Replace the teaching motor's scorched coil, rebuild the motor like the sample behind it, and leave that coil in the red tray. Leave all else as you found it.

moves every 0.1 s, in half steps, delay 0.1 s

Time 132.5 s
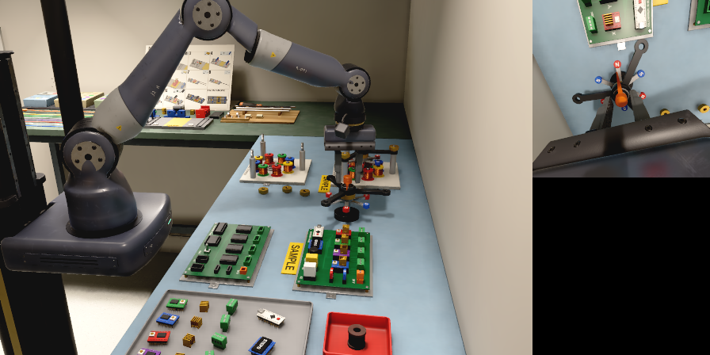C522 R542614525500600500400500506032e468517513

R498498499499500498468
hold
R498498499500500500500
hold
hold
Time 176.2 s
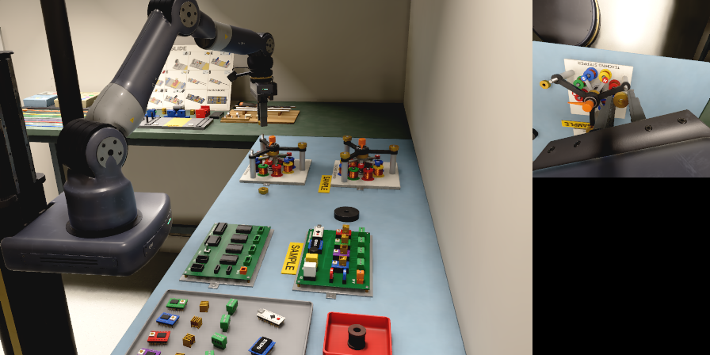C522 R492608623500600499467501594025e445521559

R497524503502470499500
R499514498
hold
hold
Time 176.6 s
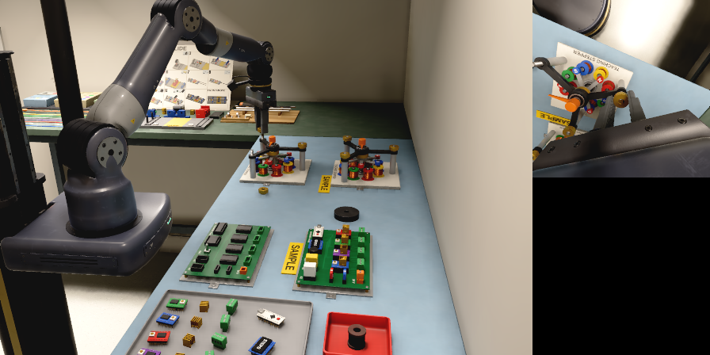C522 R492612624500600500454500589025e445523560

hold
R499500498
R499506498
R499516498
R499522498
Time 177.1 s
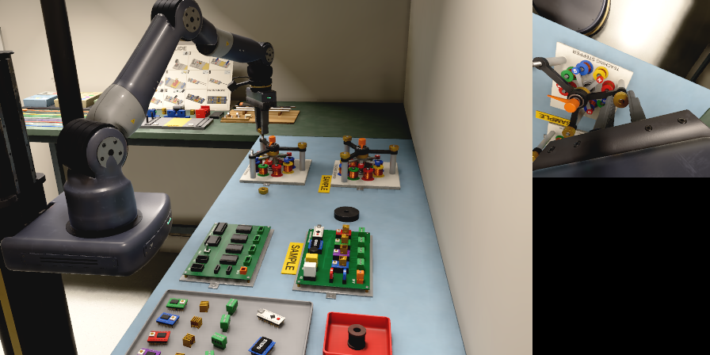C522 R492613624500600500455500589025e446523560

R499514498
R499504498
hold
hold
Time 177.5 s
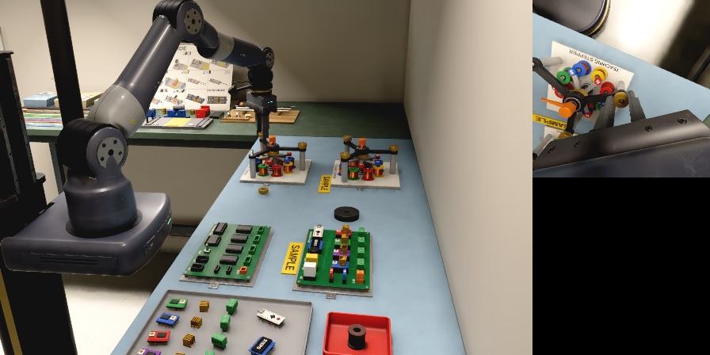C522 R492615624500600500455500589025e446524560

R499500498500548500500
R499500496500598500500
R499500496502616499500
R499500496500616500500
